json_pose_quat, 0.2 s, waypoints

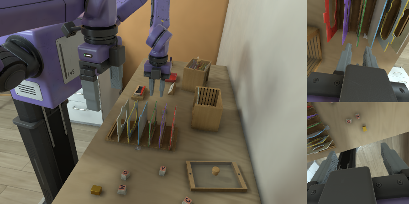R 361 -224 340, 0 0 -100, 0 -100 0, 94. L 382 102 176, 0 0 -100, -99 -14 0, 28. Base. Camera 597 -599 593, -26 80 -53, 94 33 4
{"right": {"position": [0.361, -0.224, 0.340], "rotation": [0.001, -1.000, -0.001, -0.001], "gripper": 0.094}, "left": {"position": [0.382, 0.102, 0.176], "rotation": [0.002, -0.756, 0.655, -0.001], "gripper": 0.028}, "base": [0.000, 0.000, 0.000]}

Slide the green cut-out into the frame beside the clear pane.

{"right": {"position": [0.360, -0.224, 0.340]}, "left": {"position": [0.382, 0.101, 0.151], "rotation": [-0.002, -0.759, 0.651, -0.001]}}
